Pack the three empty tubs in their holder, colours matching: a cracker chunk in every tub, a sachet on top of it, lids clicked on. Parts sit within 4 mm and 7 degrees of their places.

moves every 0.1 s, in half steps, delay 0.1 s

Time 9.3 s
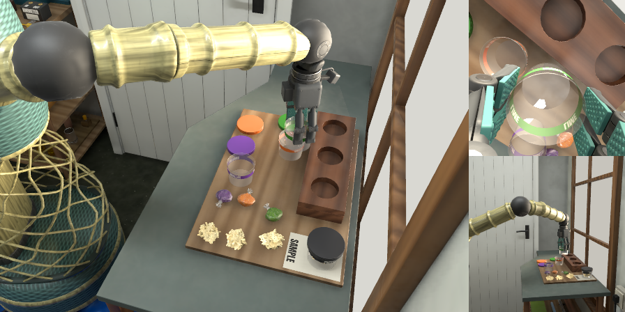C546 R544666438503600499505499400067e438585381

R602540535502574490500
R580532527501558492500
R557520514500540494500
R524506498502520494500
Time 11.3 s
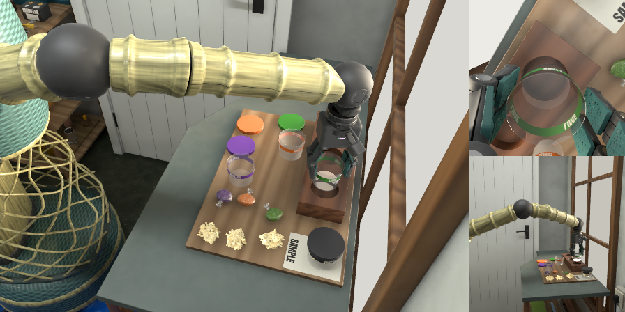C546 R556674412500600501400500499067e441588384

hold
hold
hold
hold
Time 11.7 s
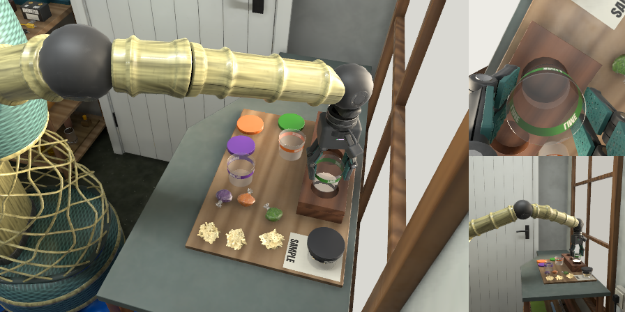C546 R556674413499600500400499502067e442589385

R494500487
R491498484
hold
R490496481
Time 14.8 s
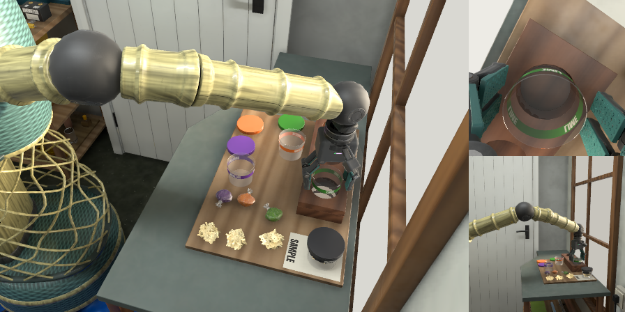C546 R556684412499600500400499502086e442592381

hold
hold
R497480497
R492460499
R469446508
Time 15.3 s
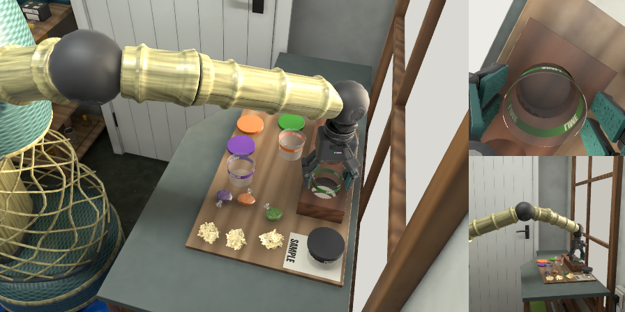C546 R556683413499600500400499502086e441591381

R445448516
R423458523
R409472526
R404486531
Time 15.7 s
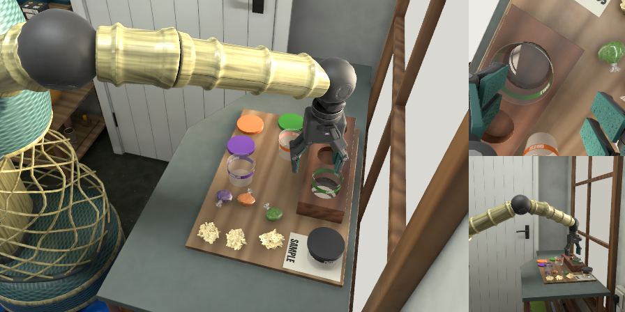C546 R546672416500600500400500502086e433580376

R402494530
R402504530e474454507
R402510530e477458511
R404520531
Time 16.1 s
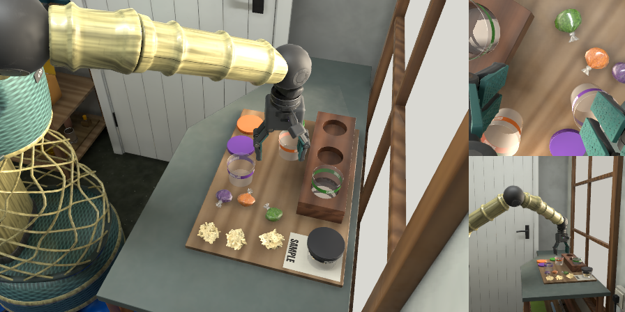C546 R525671423500600500400500502086e422569369

R412530530
R437536521
R463536514
R486524510
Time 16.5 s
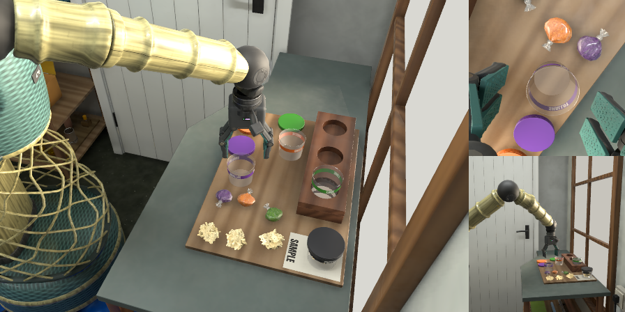C546 R507676429500600500400500502086e416564367

hold
R505504510
hold
hold
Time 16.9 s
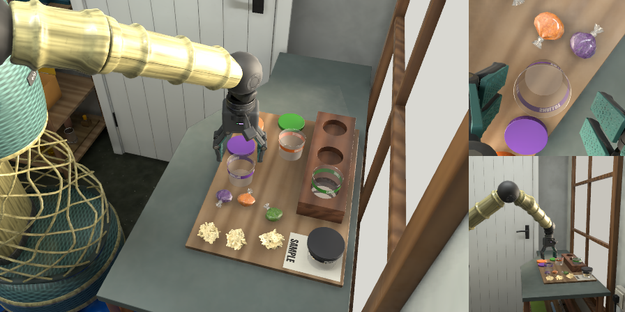C546 R505678429500600500400500502086e418564370

hold
hold
R495500490
hold
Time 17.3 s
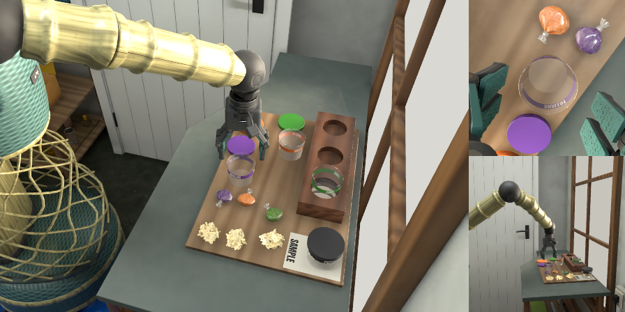C546 R506679431499600500400499502086e418564369

hold
hold
hold
R497522497
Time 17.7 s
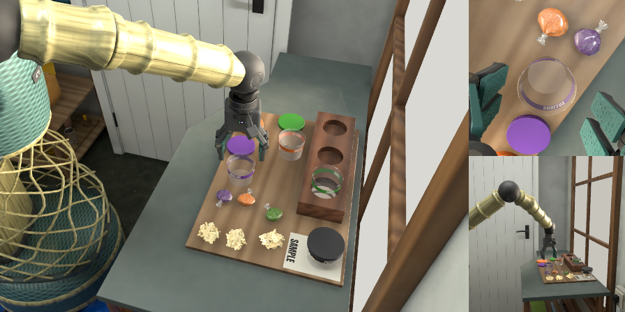C546 R506679430499600500400499502086e416564368

R499544497
R498554499
R499550502
R500536504
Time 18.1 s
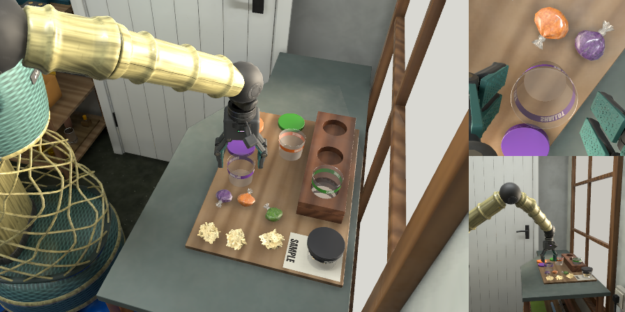C546 R505686429499600500400499502086e420567369

R502526505
hold
hold
hold
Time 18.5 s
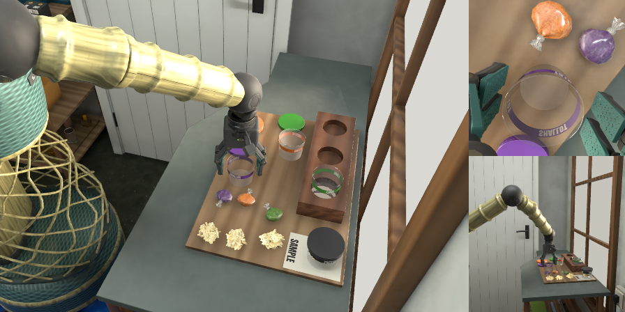C546 R505691430499600500400499502086e423569371

R498502495
hold
hold
hold
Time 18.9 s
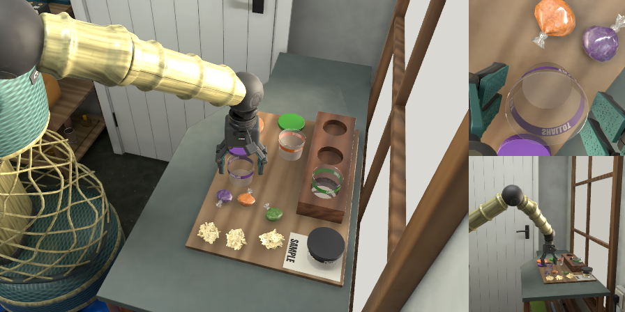C546 R506692431499600500400499502086e423569371

R495498492
R495500492
R495500496
hold
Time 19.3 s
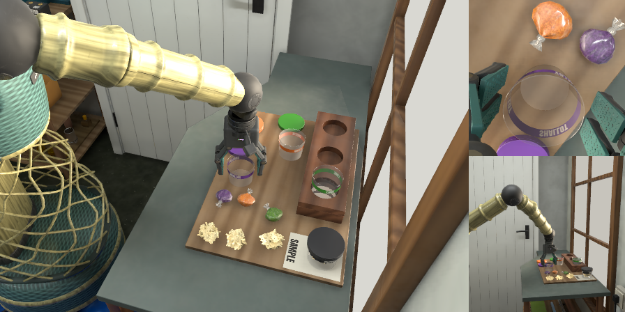C546 R505691430499600500400499502086e422569370

hold
R500502500500500500476
hold
hold
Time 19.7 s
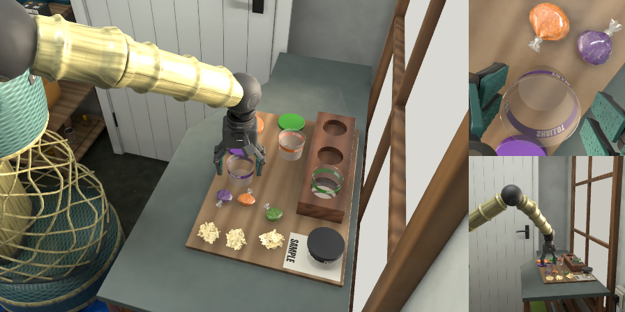C546 R504691429500600500400499502082e422569370

hold
R502504501
hold
hold
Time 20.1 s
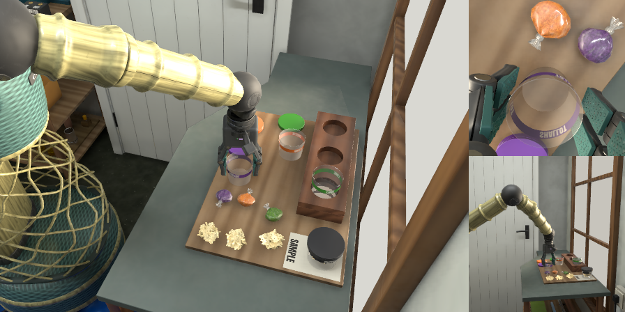C546 R505691430499600500400499502068e422569371

R501484498
R506462500
R526440512500498500500
R544432525
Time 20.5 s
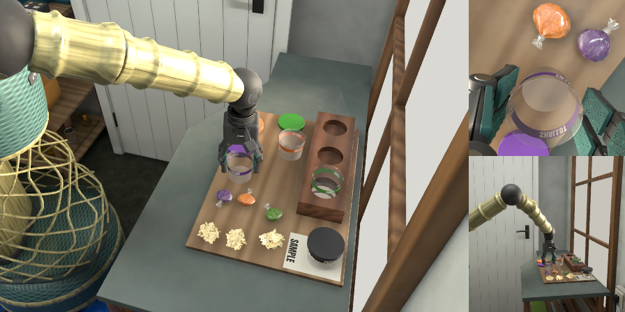C546 R505687430500600500400500502068e421567371

R563440536500496500500
R576454543500496500500
R583468546500496500500
R587480547
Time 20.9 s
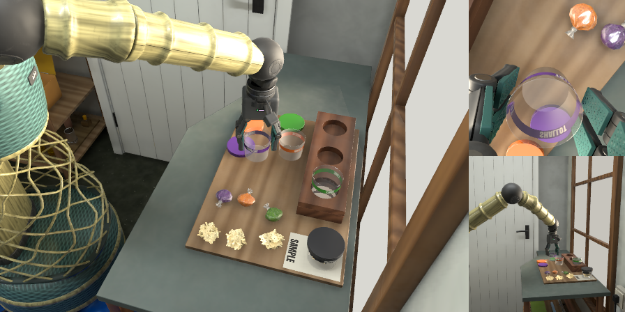C546 R518673437499600500400499499067e426566378

R587488547501498498500
R589492548501496498500
R588498545
R587502543501498498500
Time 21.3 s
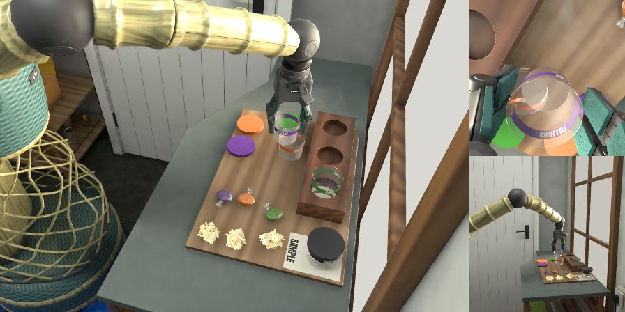C546 R537669448498600500400499497067e437573393

R585502542501496498500
R581502536
R576506530501498496500
R572510524502498494500
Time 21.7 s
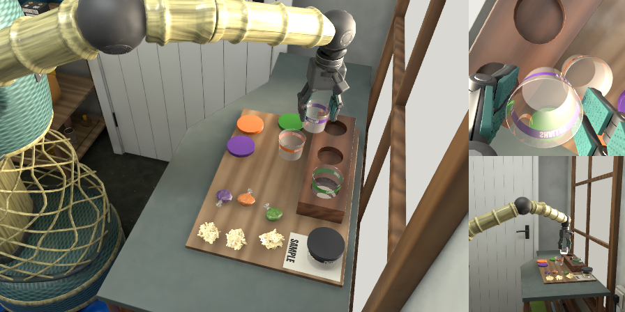C546 R558671461497600500400497495067e448585408

R557520525
R539522523499498497500
R518514509
hold
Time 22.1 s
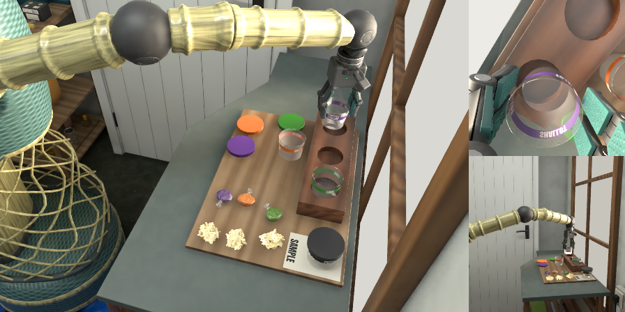C546 R571674467499600500400499493067e455599423

R496500492
hold
hold
hold
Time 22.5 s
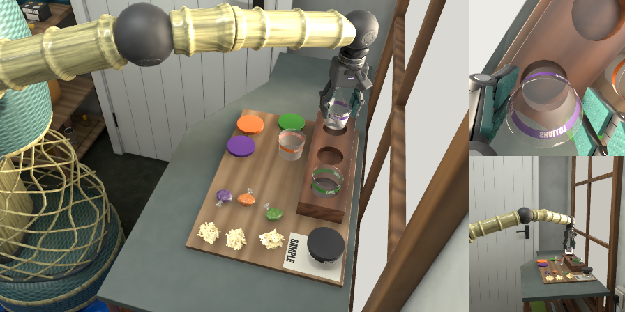C546 R572674467499600500400499493067e456600424

hold
R495500496
hold
hold
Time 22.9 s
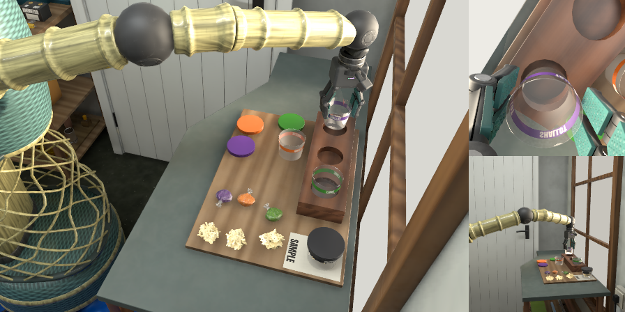C546 R572674467499600500400499493067e456600424

R495500496
hold
hold
R497510501
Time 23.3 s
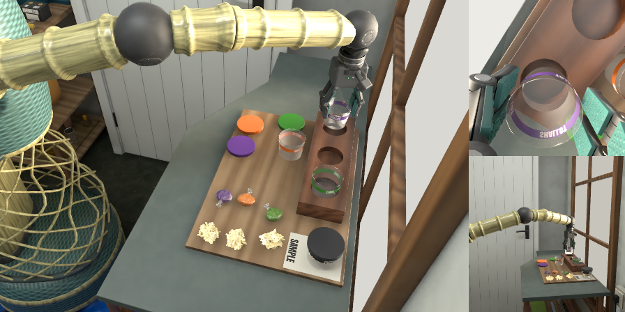C546 R572674467499600500400499493067e456600424

R499522504
R499528502
R498526499
R497524497
